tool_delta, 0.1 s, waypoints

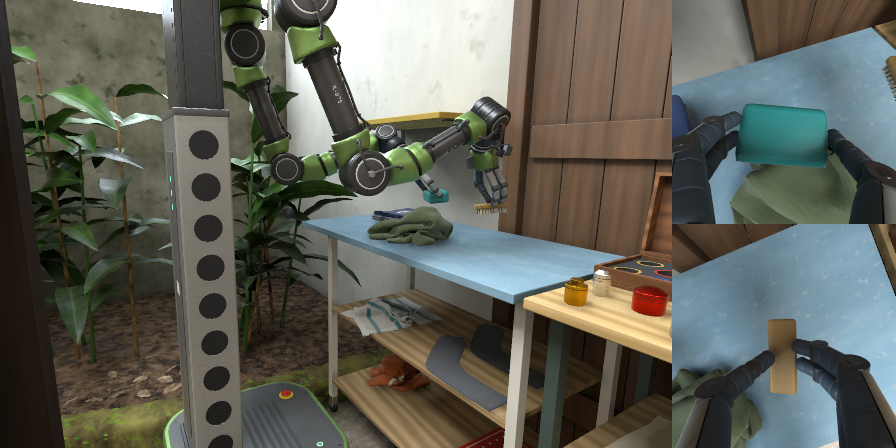R 427 129 1104, 32 95 8, 23 0 -97, 19, tips 0 -19 145, 12 17 146, -12 19 146. L 315 129 1297, 66 75 1, 1 0 -100, 90, tips 0 54 145, 12 -54 146, -12 -54 146. Base. Camera 1073, 0 18 98, 100 0 0

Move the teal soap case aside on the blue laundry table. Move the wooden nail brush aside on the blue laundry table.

R453446480503501493486t500507498i500496499m500494498 L460458460507500492485t500491501i500508500m500508500 B500500500
